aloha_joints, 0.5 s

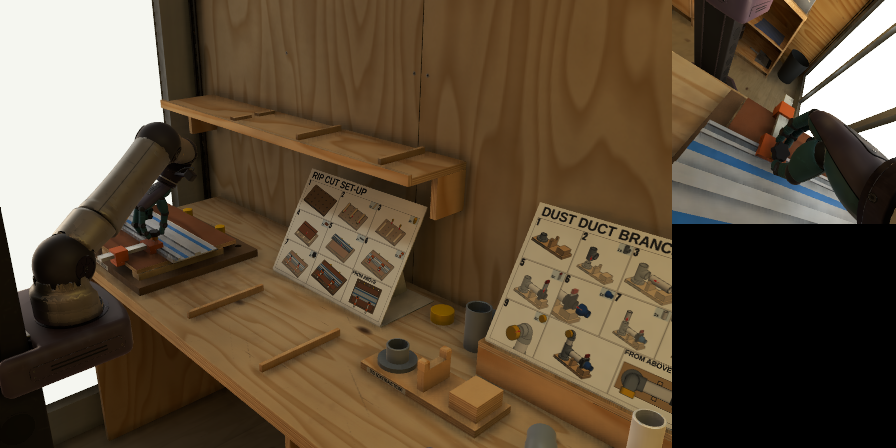R joints -23 62 35 54 -1 93 -126, 436 386 105, 0 0 -100, -99 10 0, 26, tips 15 25 125, 24 66 126, 7 66 125, -10 40 64, -22 40 58. Torso joints 645. Base. Camera -333 -1229 811, 62 69 -37, 74 -67 -1
[-0.408, 1.090, 0.607, 0.934, -0.022, 1.623, -2.200, 0.27, 0.015, 0.025, 0.125, 0.024, 0.066, 0.126, 0.007, 0.066, 0.125, -0.010, 0.040, 0.064, -0.022, 0.040, 0.058, 0.645, 0.000, 0.000, 0.000]

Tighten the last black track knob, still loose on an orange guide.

[-0.249, 0.877, 0.556, 1.340, 0.264, 1.039, -1.731, 0.10, 0.015, 0.030, 0.124, 0.024, 0.063, 0.125, 0.007, 0.065, 0.124, -0.010, 0.040, 0.062, -0.021, 0.040, 0.056, 0.646, 0.000, 0.000, 0.000]
